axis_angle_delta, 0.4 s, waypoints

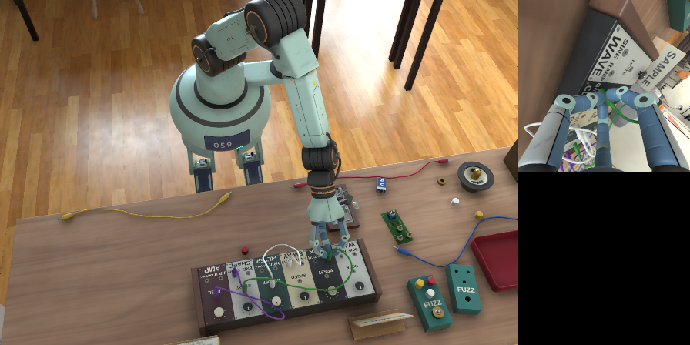R 526 192 84, 66 0 -75, 75 2 66, 6, tips 0 -6 142, 12 6 144, -13 6 144. Base. Camera 1058 -99 1199, -58 12 -80, 18 98 1

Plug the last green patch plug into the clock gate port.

position: -1.1 0.0 1.4; rotation: 0.29 -0.96 -0.01 0.9; gripper: 2.6; thumb: 0.0 -1.3 0.3; index: 0.6 0.5 0.2; middle: -0.5 0.5 0.2
